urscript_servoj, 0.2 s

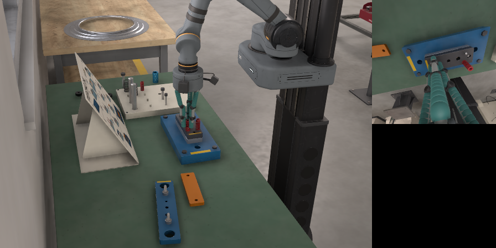R joints -83 87 40 124 -3 19 -45, 388 136 101, 0 1 -100, 57 -82 -1, 15. Torso joints 854. Base. Camera 685 1518 879, -18 -86 -48, -98 20 1
servoj([-1.4416, 1.5120, 0.6915, 2.1618, -0.0563, 0.3394, -0.7913])
rq_move(226)
set_torso([0.854])
set_base([0.000, 0.000, 0.0000])

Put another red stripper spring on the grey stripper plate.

servoj([-1.4411, 1.5113, 0.6922, 2.1609, -0.0569, 0.3400, -0.7908])
rq_move(206)
